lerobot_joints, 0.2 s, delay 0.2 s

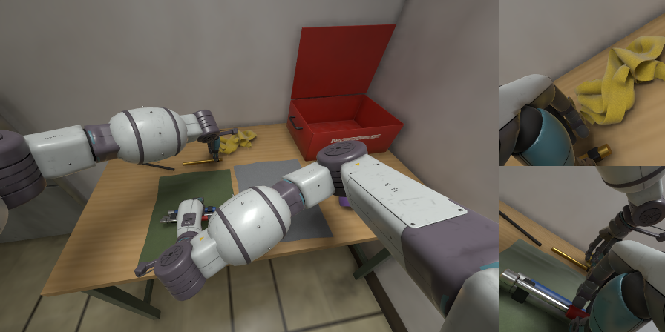R joints 92 18 -108 124 0 -112 111, 564 85 848, 45 -6 -89, 88 -12 45, 12, tips 22 41 153, 30 72 154, 6 73 153. L joints 107 23 -101 81 47 -61 76, 875 -2 847, 0 0 -100, -100 -3 0, 30, tips 21 -33 153, 30 -83 155, 6 -83 154. Torso joints 460. Base. Head -12 45. Camera 206 -17 1420, 69 -15 -71, -21 -98 0
{"right_j1.pos": 92.2, "right_j2.pos": 17.8, "right_j3.pos": -108.2, "right_j4.pos": 123.6, "right_j5.pos": -0.3, "right_j6.pos": -112.1, "right_j7.pos": 111.2, "right_grip.pos": 10, "right_thumb_x.pos": 22.0, "right_thumb_y.pos": 40.6, "right_thumb_z.pos": 153.3, "right_index_x.pos": 30.0, "right_index_y.pos": 72.5, "right_index_z.pos": 154.3, "right_middle_x.pos": 5.6, "right_middle_y.pos": 73.2, "right_middle_z.pos": 153.2, "left_j1.pos": 106.5, "left_j2.pos": 22.9, "left_j3.pos": -100.7, "left_j4.pos": 81.3, "left_j5.pos": 46.5, "left_j6.pos": -61.5, "left_j7.pos": 76.4, "left_grip.pos": 25, "left_thumb_x.pos": 21.4, "left_thumb_y.pos": -32.9, "left_thumb_z.pos": 153.2, "left_index_x.pos": 29.7, "left_index_y.pos": -83.0, "left_index_z.pos": 154.7, "left_middle_x.pos": 5.7, "left_middle_y.pos": -83.1, "left_middle_z.pos": 154.3, "t1.pos": 459.6, "forward.pos": 0.0, "left.pos": 0.0, "turn_left.pos": 0.0, "pan.pos": -12.1, "tilt.pos": 45.0}

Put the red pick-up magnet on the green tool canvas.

{"right_j1.pos": 91.2, "right_j2.pos": 17.0, "right_j3.pos": -108.9, "right_j4.pos": 122.1, "right_j5.pos": -1.6, "right_j6.pos": -111.9, "right_j7.pos": 111.5, "right_grip.pos": 0, "right_thumb_x.pos": 23.0, "right_thumb_y.pos": 57.0, "right_thumb_z.pos": 148.3, "right_index_x.pos": 29.8, "right_index_y.pos": 62.5, "right_index_z.pos": 150.7, "right_middle_x.pos": 6.0, "right_middle_y.pos": 66.9, "right_middle_z.pos": 150.2, "left_j1.pos": 106.4, "left_j2.pos": 22.8, "left_j3.pos": -100.7, "left_j4.pos": 81.3, "left_j5.pos": 46.4, "left_j6.pos": -61.4, "left_j7.pos": 76.5, "left_grip.pos": 25, "left_thumb_x.pos": 20.9, "left_thumb_y.pos": -32.4, "left_thumb_z.pos": 153.2, "left_index_x.pos": 29.6, "left_index_y.pos": -83.4, "left_index_z.pos": 154.8, "left_middle_x.pos": 5.6, "left_middle_y.pos": -82.8, "left_middle_z.pos": 154.3, "t1.pos": 459.7, "forward.pos": 0.0, "left.pos": 0.0, "turn_left.pos": 0.0, "pan.pos": -12.2, "tilt.pos": 45.0}
